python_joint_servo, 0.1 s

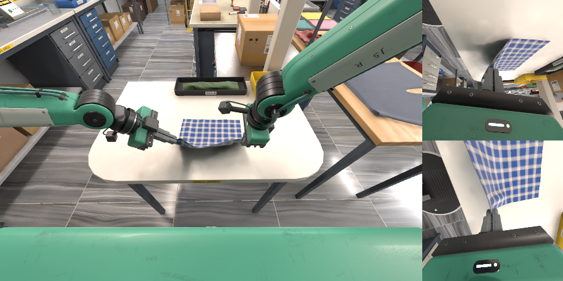R joints 148 14 -147 133 -68 29 173, 431 -108 96, 19 9 -98, 98 0 19, 2. L joints 121 59 -127 136 100 -31 152, 436 127 99, 17 -65 -75, 98 0 22, 2. Torso joints 527. Base. Head 0 52. Camera 129 1 490, 61 0 -79, 0 -100 0
right.servo_j([2.591, 0.242, -2.560, 2.327, -1.191, 0.500, 3.022])
right.gripper.move(0.002)
left.servo_j([2.109, 1.036, -2.221, 2.368, 1.741, -0.535, 2.651])
left.gripper.move(0.002)
torso.move(0.527)
base.move(0.000, 0.000, 0.000)
head.move(0.000, 0.908)

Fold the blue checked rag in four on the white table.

right.servo_j([2.589, 0.247, -2.562, 2.323, -1.191, 0.504, 3.013])
right.gripper.move(0.000)
left.servo_j([2.106, 1.034, -2.210, 2.355, 1.775, -0.545, 2.628])
left.gripper.move(0.000)
